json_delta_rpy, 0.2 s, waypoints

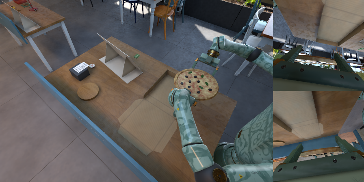R 523 -108 277, -2 70 -71, -100 -2 1, 110. L 522 109 281, 1 -70 -72, 100 0 1, 110. Base. Camera 458 624 924, 37 -47 -80, -78 -63 0

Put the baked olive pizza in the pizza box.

{"right": {"position": {"x": -0.4, "y": 0.0, "z": -0.5}}, "left": {"position": {"x": -0.4, "y": 0.0, "z": -0.5}, "rotation": {"roll": 0.0, "pitch": 0.1, "yaw": 0.0}}, "base": {"forward": 0.1, "left": -0.1, "turn_left": 0.0}}
